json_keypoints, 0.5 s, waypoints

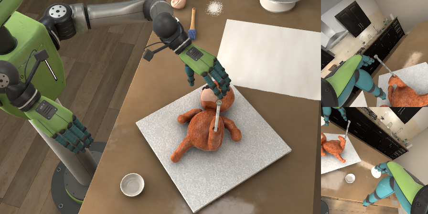R 444 -128 422, 0 0 -100, 100 8 0, 96, tips 15 -12 123, 21 106 124, 4 106 125, -13 107 122, -28 104 102. L 654 217 342, 34 -5 -94, -93 15 -34, 96, tips 15 12 123, 21 -106 124, 4 -106 125, -12 -107 122, -28 -104 102. Camera 916 -314 1183, -35 41 -84, 83 55 -8
{"right": {"points": [443.8, -127.9, 541.6, 386.0, -132.6, 421.6, 501.7, -123.1, 421.6], "thumb": [14.9, -12.0, 123.1], "index": [21.1, 105.6, 124.2], "middle": [3.9, 106.3, 125.3], "ring": [-12.5, 106.7, 121.6], "little": [-28.1, 104.3, 102.2]}, "left": {"points": [613.5, 222.9, 454.9, 600.3, 225.8, 322.3, 707.8, 208.0, 361.9], "thumb": [15.1, 12.2, 123.0], "index": [21.0, -105.8, 124.1], "middle": [4.2, -106.4, 125.3], "ring": [-12.3, -107.2, 121.5], "little": [-28.1, -104.4, 102.2]}}

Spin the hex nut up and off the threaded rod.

{"right": {"points": [444.0, -127.6, 541.6, 386.1, -132.3, 421.6, 501.7, -122.8, 421.6]}, "left": {"points": [603.9, 165.2, 455.9, 590.7, 168.1, 323.4, 698.3, 150.4, 363.0], "thumb": [15.0, 11.9, 123.1], "index": [21.2, -105.8, 124.3], "middle": [3.6, -106.4, 125.1], "ring": [-12.6, -106.9, 121.5], "little": [-28.2, -104.3, 102.2]}}
